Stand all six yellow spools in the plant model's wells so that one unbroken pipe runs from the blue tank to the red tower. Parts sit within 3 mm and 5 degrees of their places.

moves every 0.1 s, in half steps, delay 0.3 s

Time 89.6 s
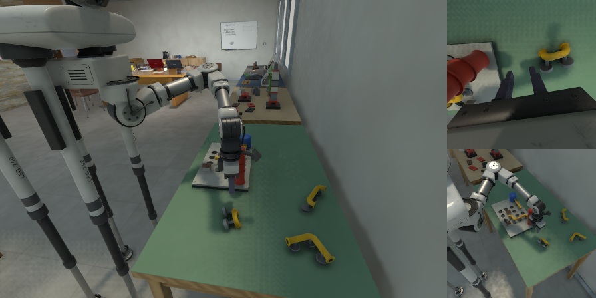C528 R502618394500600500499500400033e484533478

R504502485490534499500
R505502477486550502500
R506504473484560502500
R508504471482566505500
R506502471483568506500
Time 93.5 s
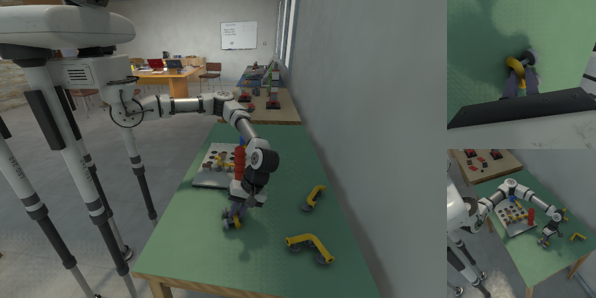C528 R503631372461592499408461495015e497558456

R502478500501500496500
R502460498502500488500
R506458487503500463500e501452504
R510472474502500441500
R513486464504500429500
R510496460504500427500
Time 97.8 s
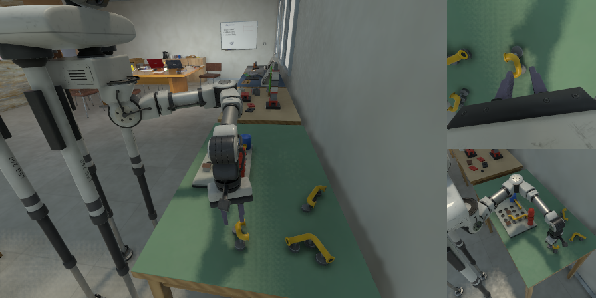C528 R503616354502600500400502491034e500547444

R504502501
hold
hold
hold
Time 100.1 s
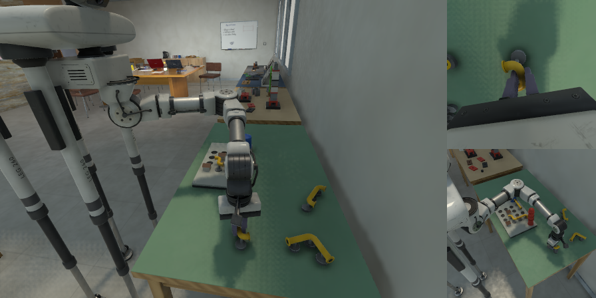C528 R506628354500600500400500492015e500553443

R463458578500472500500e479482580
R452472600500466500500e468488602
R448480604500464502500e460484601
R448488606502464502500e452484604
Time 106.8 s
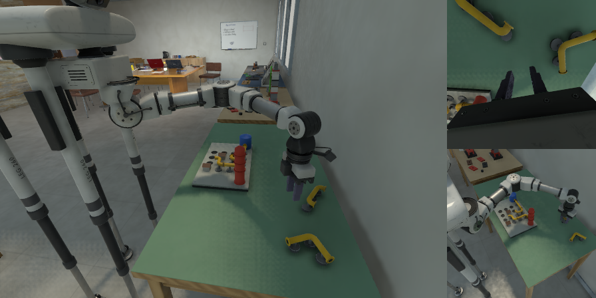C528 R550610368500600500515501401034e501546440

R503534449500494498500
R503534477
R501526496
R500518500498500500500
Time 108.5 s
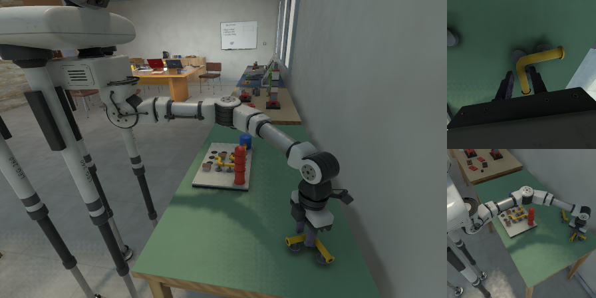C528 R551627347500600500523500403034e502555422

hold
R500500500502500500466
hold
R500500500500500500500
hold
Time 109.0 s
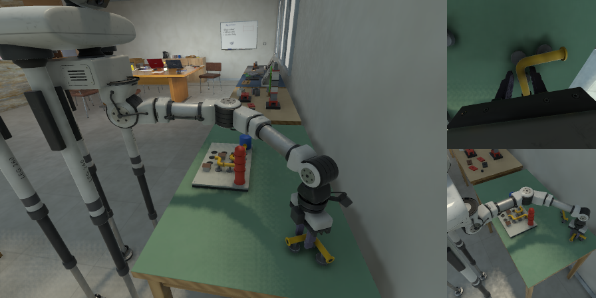C528 R551628347500600500523500403034e502556421

hold
hold
hold
hold
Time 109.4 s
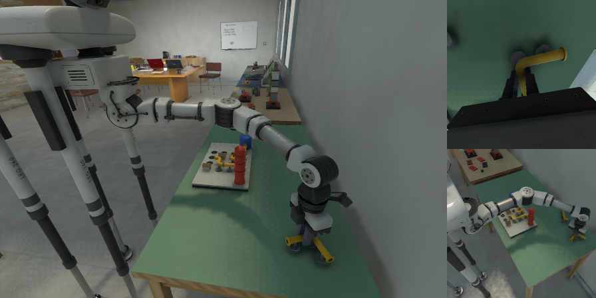C528 R551628347500600500523500403015e502556421

R499474504
R498452512500502500500
R493444548500504500500
R486456583500508500500
R485468607500508500500
R484476611500510502500
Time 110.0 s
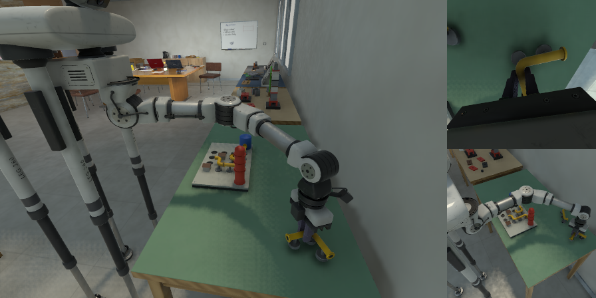C528 R551622349501600500522500402015e502551426

R482482614500510502500
R482486614500510500500
R482488614502508500500
R482486614502508502500
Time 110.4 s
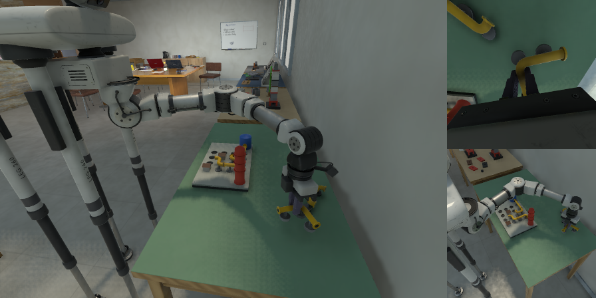C528 R548616370500600500516500401015e499547449

R482486614500510502500
R480486612500510500500
R477486610500508500500e446496587
R475486609500508500500
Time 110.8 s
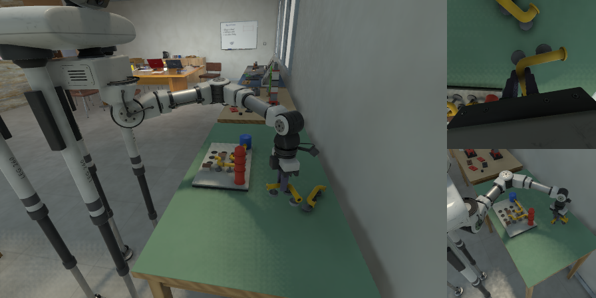C528 R544613393500600500510500400015e491544469

R469486609500510502500
R465486608502510502500
R459486607502508500500
R454486603500508500500
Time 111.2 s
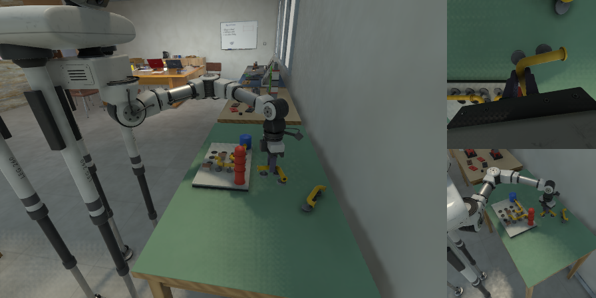C528 R539610416501600500503500400015e479543487

R450486602500510500500
R447486598500510502500
R441486597502508502500
R437488594502508502500
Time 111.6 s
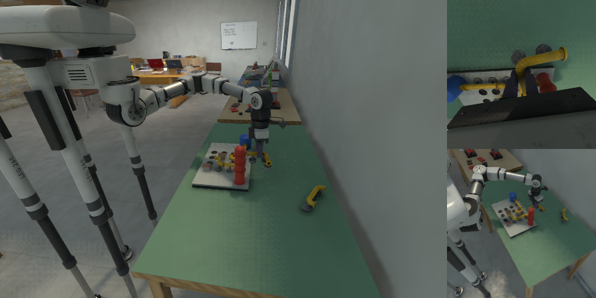C528 R531608435501600500497500400015e466541498

R437490594500508500500
R437496594500510500500
R436510592500510500500
R439526585500508502500
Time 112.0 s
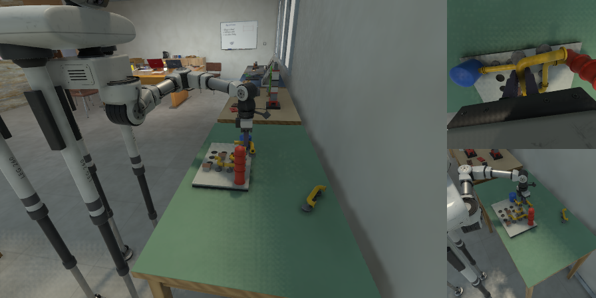C528 R518605457500600501490501401015e442539511

R454544563500506502500
R473554540500506500500
R488550516e486534504
R497536507
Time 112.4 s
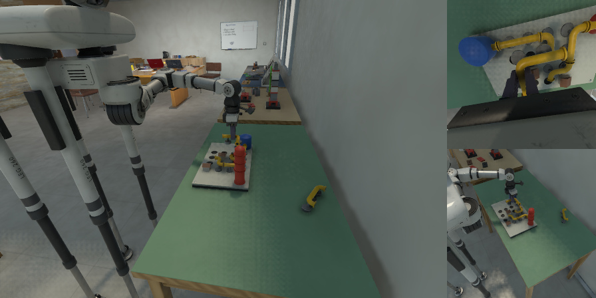C528 R505608475500600500484500401015e423541516

R500520500
R502510500
hold
hold
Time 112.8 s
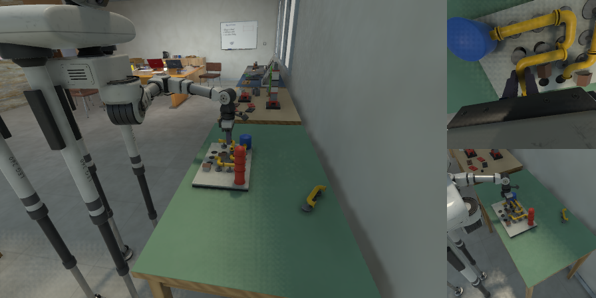C528 R502616478500600500481500402015e421546516

hold
R500506498
R497514496
R497524496
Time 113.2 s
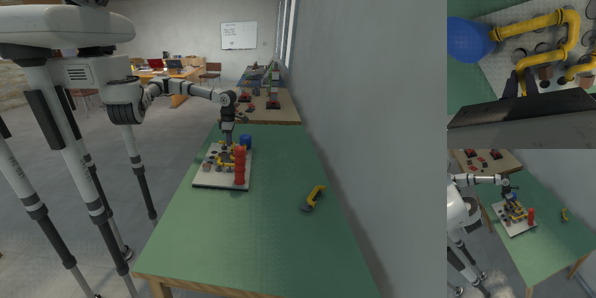C528 R503617478501600500481500402015e421547516

R500528498
R502526500
R500522500
R500514500
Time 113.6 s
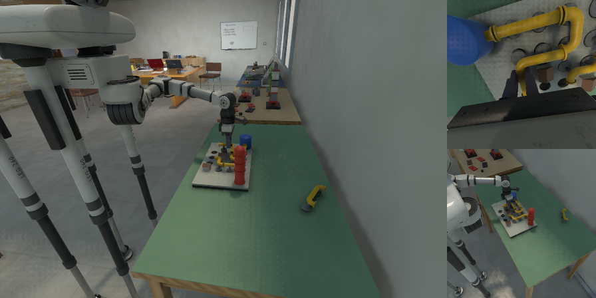C528 R502622477501600500481500402015e422549516

R500508502
R500504502
hold
hold
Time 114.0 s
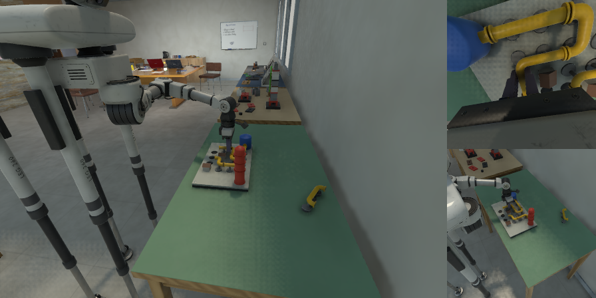C528 R502625477500600500481500402015e422550516

R500504500502500500512
hold
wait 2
R500486500
R500460500
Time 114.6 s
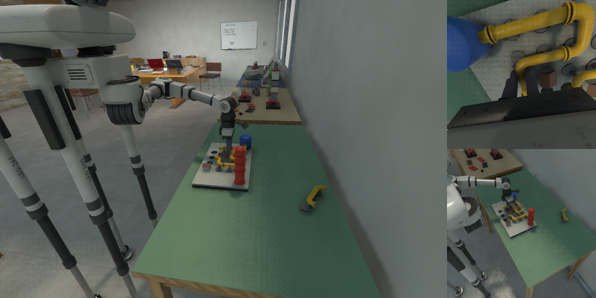C528 R502625477500600500481500402027e422550516

R510438486500494500500
R531430463500484500500
R552442436500474500507
R565462420498470500500
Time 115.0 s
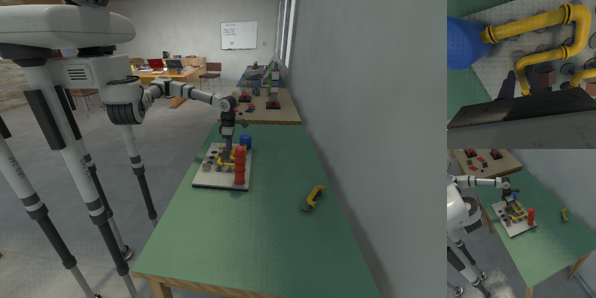C528 R503622477500600500481500402027e422548516

R572482413498470500500
R576494410500470500500
R576500408500470500500
R576502408500470500500
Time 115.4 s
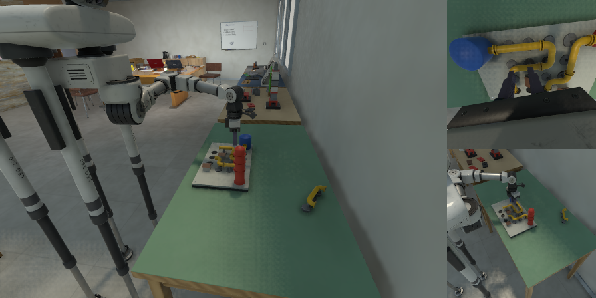C528 R514610464500600500500500400033e440542512

R576504410500470498500e595512444
R576504410500472498500
R576504410498472498500
R576504408498470500500
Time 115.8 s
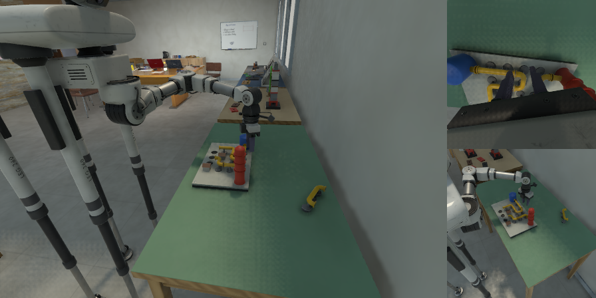C528 R529610446500600501521501402034e462543501

R574504409500470500500
R574504409500470498500
R576504410500470498500
R576504412500470498500
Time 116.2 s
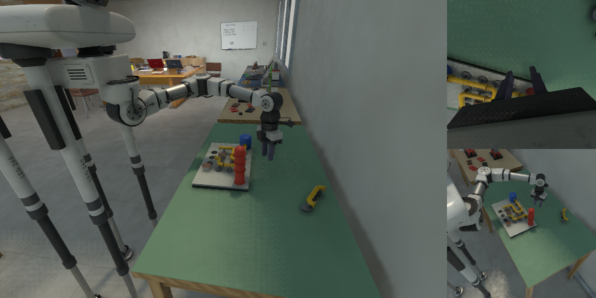C528 R543611430500600500539500408034e476544490

R576504410500470498500
R576506410498470498500
R569510417498474500500
R559514433500478500500
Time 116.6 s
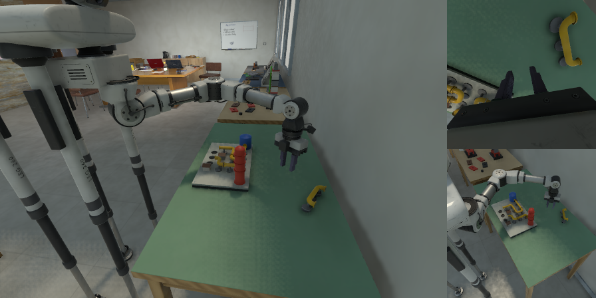C528 R559612411499600501558501418034e491546470

R540520456500484498500
R520526481
R506528499
R502518502
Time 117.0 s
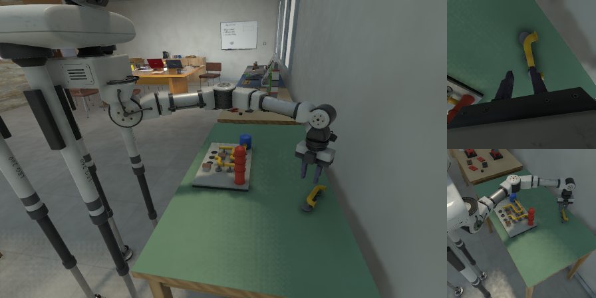C528 R573614394499600500572501431034e500548447

R502508500
hold
hold
hold
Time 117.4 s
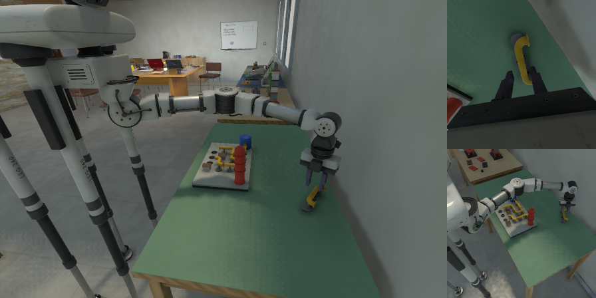C528 R575618392500600500575500433034e501551442

R500518498
R499534496500502500500
R499546496
R500540498
R500530500
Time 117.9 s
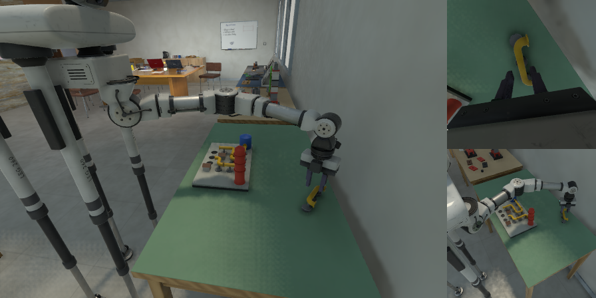C528 R575621392500600500574500433034e501553442

R500518500
hold
R500502500
R500500500500500500466
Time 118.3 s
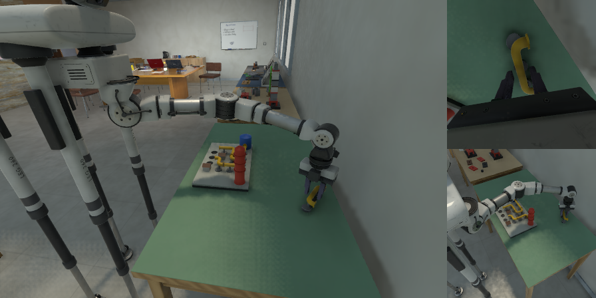C528 R575628391500600500574500433034e501556441

hold
hold
hold
hold
hold
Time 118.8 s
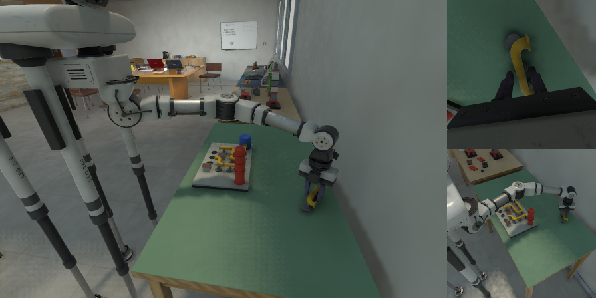C528 R575629391500600500574500433034e501556441

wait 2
R499474504
R492450511500498500500
R467442537500492500500
R440454563500488500500
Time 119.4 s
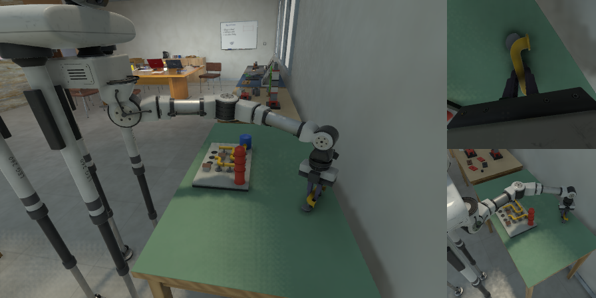C528 R575629391500600500574500433015e501556441

R425466581500486500500
R421474584500486502500
R419482586500486502500e448490606
R421484586500486502500e440488601
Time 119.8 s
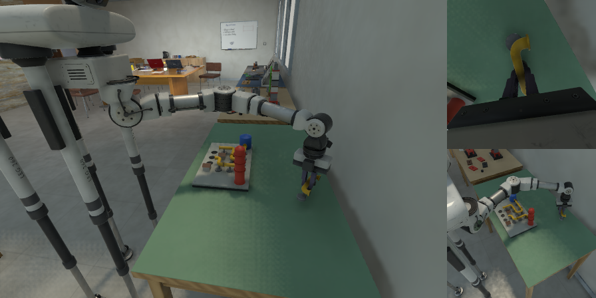C528 R567618400501600500578499437015e496548460

R419484586500486502500e433486596
R417484585500486502500
R417484583500486502500
R415484581500484502500
